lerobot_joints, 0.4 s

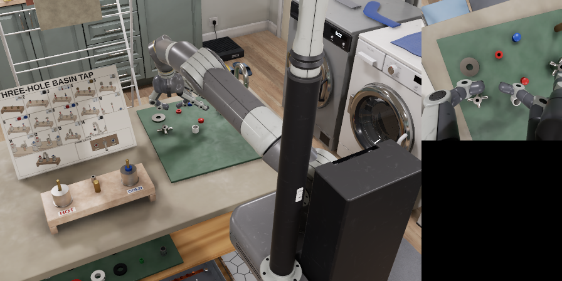R joints -20 64 -32 55 5 67 90, 837 39 78, 19 -13 -97, -38 -92 5, 26, tips 0 -26 158, 30 124 157, 0 24 161, -30 125 157. Torso joints 813. Base. Camera -552 558 1054, 71 -35 -61, -45 -89 -2
{"j1.pos": -20.2, "j2.pos": 63.8, "j3.pos": -31.9, "j4.pos": 54.7, "j5.pos": 5.1, "j6.pos": 66.6, "j7.pos": 89.6, "grip.pos": 17, "thumb_x.pos": 0.0, "thumb_y.pos": -26.0, "thumb_z.pos": 158.2, "index_x.pos": 30.3, "index_y.pos": 124.4, "index_z.pos": 157.0, "middle_x.pos": 0.0, "middle_y.pos": 23.7, "middle_z.pos": 160.6, "ring_x.pos": -30.3, "ring_y.pos": 124.7, "ring_z.pos": 157.0, "t1.pos": 813.4, "forward.pos": 0.0, "left.pos": 0.0, "turn_left.pos": 0.0}

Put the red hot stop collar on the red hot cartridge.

{"j1.pos": -13.0, "j2.pos": 73.3, "j3.pos": -32.2, "j4.pos": 38.2, "j5.pos": 4.4, "j6.pos": 70.1, "j7.pos": 88.9, "grip.pos": 17, "thumb_x.pos": 0.0, "thumb_y.pos": -26.1, "thumb_z.pos": 158.1, "index_x.pos": 30.3, "index_y.pos": 124.4, "index_z.pos": 156.9, "middle_x.pos": 0.0, "middle_y.pos": 23.8, "middle_z.pos": 160.5, "ring_x.pos": -30.3, "ring_y.pos": 124.7, "ring_z.pos": 157.3, "t1.pos": 813.4, "forward.pos": 0.0, "left.pos": 0.0, "turn_left.pos": 0.0}
